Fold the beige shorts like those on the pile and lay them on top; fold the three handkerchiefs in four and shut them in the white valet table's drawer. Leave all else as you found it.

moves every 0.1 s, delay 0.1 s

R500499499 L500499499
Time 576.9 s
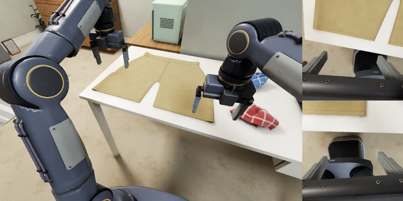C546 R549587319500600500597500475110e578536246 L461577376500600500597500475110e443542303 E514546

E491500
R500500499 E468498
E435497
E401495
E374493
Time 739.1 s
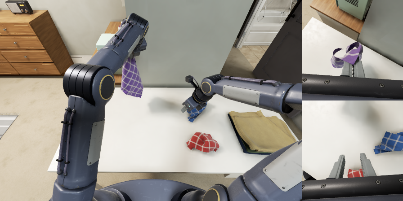C549 R543640358478594526577501563034e589548282 L474601416478584550591500541002e463557312 E500549

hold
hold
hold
L499501498500501500500
L499511495500502500500
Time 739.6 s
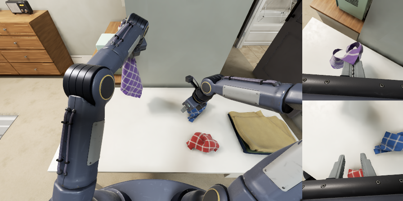C549 R543640358478594526577501563034e589548282 L474601416478584550591500541002e463557312 E500549

L499522491500502500500
L499526488499503500500
L499525487499503500500
L499525486499503500500
L499524485499503499500
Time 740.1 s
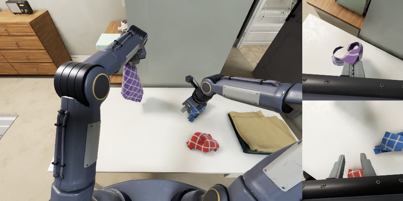C549 R543640358478594526577501563034e589548282 L474612412480585550593500537002e461553309 E500549

L499523484498503499500
L498522482497503499500
L499522480497503499500
L499521480497503499500
L499521478497503499500
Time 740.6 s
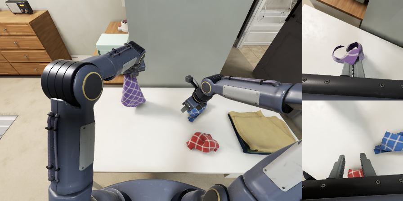C549 R543640358478594526577501563034e589548282 L473624405483586548594500533002e458550305 E500549

L499520477497503499500
L499519477498503499500
L499519477498502499500
L499520477497502499500
L499520476497503499500
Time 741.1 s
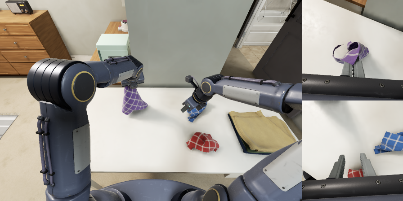C549 R543640358478594526577501563034e590548283 L473636393487589544596500528002e456547302 E500549

L499520476497503499500
L499520476497503499500
L499519478497503500500
L499519478497503500500
L500519477497503499500
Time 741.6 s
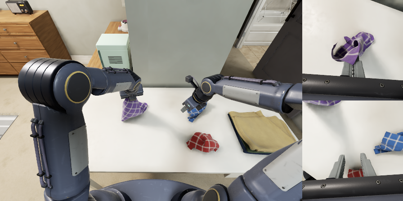C549 R543640358478594526577501563034e590548283 L473647381490591540597500523002e455545300 E500549

L500520476497503499500
L499519477
L499519477498502500500
L499519476497503500500
L499519476497503499500
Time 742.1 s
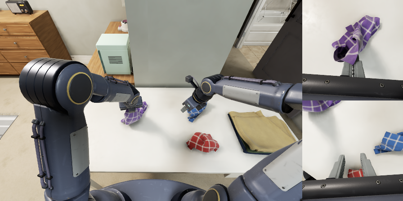C549 R543640358478594526577501563034e590548283 L473657369493593536598500518002e457545299 E500549

L499518477497503499500
L499518476497503499500
L500518476497503500500
L500518476498503500500
L500518476497503499500
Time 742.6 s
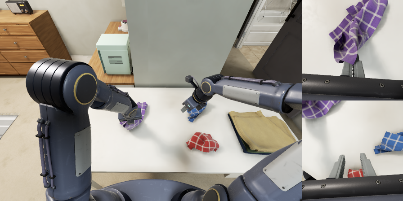C549 R543640358478594526577501563034e590548283 L473666359496595532599500514002e459546300 E500549

L499517476496503499500
L499517475496504500500
L499518474496504500500
L499517474496504500500
L499517475496504500500
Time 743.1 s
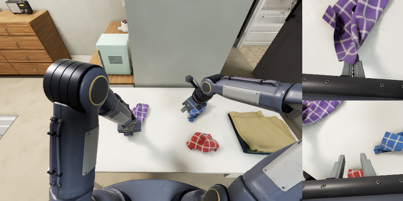C549 R543640359478594526577501563034e590548283 L472676346497596526600501508002e464548302 E500549

L499516475497504499500
L499516475497504499500
L499516474496504500500
L499515476496503500500
L499509485498502500500
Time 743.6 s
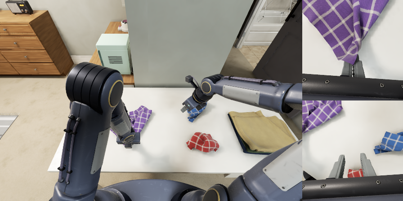C549 R543640359478594526577500563034e590548283 L472686332500598519600500500002e471552304 E500549

hold
hold
hold
hold
hold
